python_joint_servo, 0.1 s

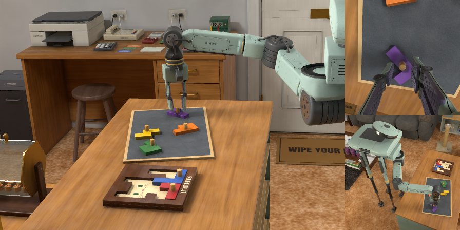R joints 72 100 -83 79 -82 99 -105, 726 -308 56, 0 0 -100, 92 40 0, 34. Torso joints 619. Base. Camera 290 1565 757, 22 -91 -36, -98 -21 -6
arm.servo_j([1.252, 1.742, -1.450, 1.378, -1.427, 1.723, -1.838])
arm.gripper.move(0.034)
torso.move(0.619)
base.move(0.000, 0.000, 0.000)

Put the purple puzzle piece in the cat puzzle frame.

arm.servo_j([1.259, 1.726, -1.458, 1.391, -1.437, 1.705, -1.834])
arm.gripper.move(0.000)
